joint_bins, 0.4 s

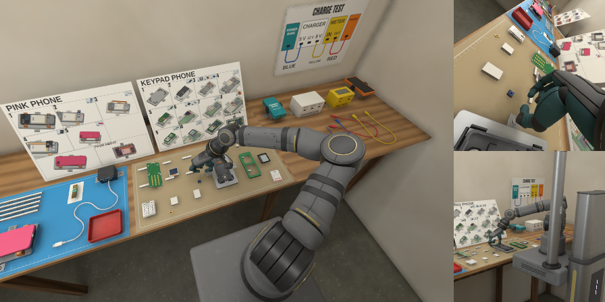R joints 66 74 78 116 -56 41 -42, 439 83 35, 1 -1 -100, 27 96 -1, 8, tips 15 24 91, 15 54 92, 5 36 62. Torso joints 527. Base. Camera 11 133 691, 59 -21 -78, -33 -94 0

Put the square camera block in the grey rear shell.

121 131 120 129 123 123 126 27 128 128 128 128 128 128 128 128 128 128 128 128 128
